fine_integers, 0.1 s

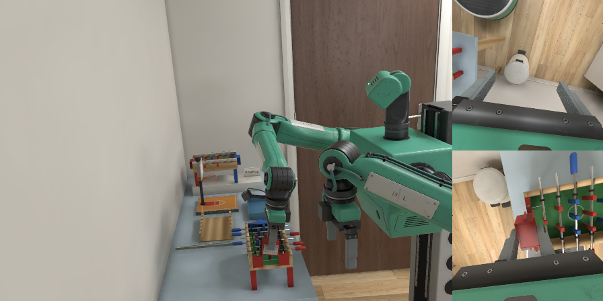R 507 138 932, 17 -1 -98, -6 -100 0, 31. L 395 436 1071, 0 0 -100, 0 100 0, 110. Base. Camera 665 1196 1550, -4 -96 -28, -99 7 -9
50712,13848,93207,31196,-995,2755,3143,39538,43604,107143,10,-31389,28,11000,0,0,0

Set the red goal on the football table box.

50649,13790,92812,31199,-857,2740,2640,39544,43572,107152,11,-31399,13,11000,-3,3,3
